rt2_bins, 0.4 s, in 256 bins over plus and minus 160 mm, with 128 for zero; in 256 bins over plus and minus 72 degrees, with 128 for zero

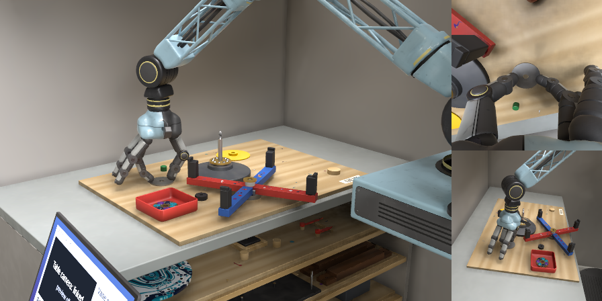R 780 294 37, 0 0 -100, 34 94 0, 34, tips 0 -28 176, 30 113 166, 0 29 178, -30 113 166. Camera -523 1038 559, 77 -57 -29, -59 -81 0

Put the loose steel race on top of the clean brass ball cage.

0 127 125 148 128 128 128 223 128 128 128 128 120 133 128 128 128 128 120 133
